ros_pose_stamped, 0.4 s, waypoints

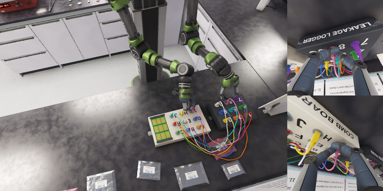R 638 42 76, 49 22 -84, -65 74 -18, 0, tips 0 -6 143, 12 -1 143, -12 18 147. L 637 282 74, 54 -6 -84, 33 93 15, 0, tips 0 7 144, 12 2 143, -12 -17 148. Base. Camera 969 -274 920, -51 8 -86, 25 97 -6
right_pose: {position: {x: 0.6377, y: 0.0422, z: 0.0756}, orientation: {x: -0.360, y: 0.890, z: 0.012, w: 0.280}}
right_gripper: {position: 0.0000}
right_thumb: {thumb_x: 0.0000, thumb_y: -0.0061, thumb_z: 0.1435}
right_index: {index_x: 0.0115, index_y: -0.0014, index_z: 0.1430}
right_middle: {middle_x: -0.0115, middle_y: 0.0180, middle_z: 0.1472}
left_pose: {position: {x: 0.6374, y: 0.2818, z: 0.0744}, orientation: {x: 0.183, y: 0.942, z: 0.025, w: 0.281}}
left_gripper: {position: 0.0000}
left_thumb: {thumb_x: 0.0000, thumb_y: 0.0068, thumb_z: 0.1436}
left_index: {index_x: 0.0115, index_y: 0.0016, index_z: 0.1426}
left_middle: {middle_x: -0.0115, middle_y: -0.0170, middle_z: 0.1477}
base: {forward: 0.0000, left: 0.0000, turn_left: 0.000}

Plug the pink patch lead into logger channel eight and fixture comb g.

right_pose: {position: {x: 0.6375, y: 0.0433, z: 0.0786}, orientation: {x: -0.362, y: 0.890, z: 0.019, w: 0.277}}
right_gripper: {position: 0.0197}
right_thumb: {thumb_x: 0.0000, thumb_y: -0.0175, thumb_z: 0.1447}
right_index: {index_x: 0.0115, index_y: 0.0165, index_z: 0.1460}
right_middle: {middle_x: -0.0115, middle_y: 0.0235, middle_z: 0.1465}
left_pose: {position: {x: 0.6385, y: 0.2807, z: 0.0789}, orientation: {x: 0.183, y: 0.942, z: 0.025, w: 0.281}}
left_gripper: {position: 0.0197}
left_thumb: {thumb_x: 0.0000, thumb_y: 0.0183, thumb_z: 0.1448}
left_index: {index_x: 0.0115, index_y: -0.0164, index_z: 0.1458}
left_middle: {middle_x: -0.0115, middle_y: -0.0214, middle_z: 0.1461}
base: {forward: 0.0000, left: -0.0002, turn_left: 0.000}
